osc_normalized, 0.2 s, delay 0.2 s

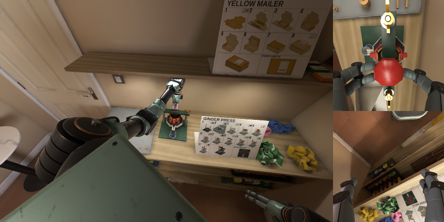R 421 -269 1036, 25 0 -97, 0 100 0, 126, tips 0 -75 146, 12 74 147, -12 74 147. L 594 387 1090, -1 -1 -100, 88 48 -1, 47, tips 0 33 132, 12 -31 131, -12 -30 131. Base. Head 41 48. Camera 115 53 1705, 50 44 -74, 66 -75 0

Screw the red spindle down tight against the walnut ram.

[0.000, 0.000, 0.000, 0.000, 0.000, 0.000, -1.00, 0.000, 0.000, 0.000, 0.000, 0.000, 0.000, 0.000, 0.000, 0.000, 0.000, 0.000, 0.000, 0.000, 0.000, 0.000, 0.11, 0.000, 0.026, 0.027, 0.000, -0.019, 0.026, 0.000, -0.019, 0.020, 0.000, 0.000, 0.000, 0.000, 0.000]
